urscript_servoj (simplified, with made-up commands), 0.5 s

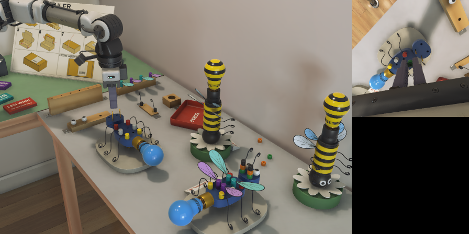R joints -59 99 87 126 -100 -86 -38, 624 -31 915, -1 -2 -100, 47 88 -2, 12. Torso joints 614. Base. Camera 135 -984 1493, 52 69 -51, 80 -60 0
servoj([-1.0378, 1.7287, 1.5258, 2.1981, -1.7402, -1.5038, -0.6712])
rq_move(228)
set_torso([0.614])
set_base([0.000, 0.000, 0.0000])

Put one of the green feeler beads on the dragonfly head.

servoj([-1.0704, 1.7111, 1.5628, 2.1988, -1.7055, -1.4900, -0.7348])
rq_move(254)
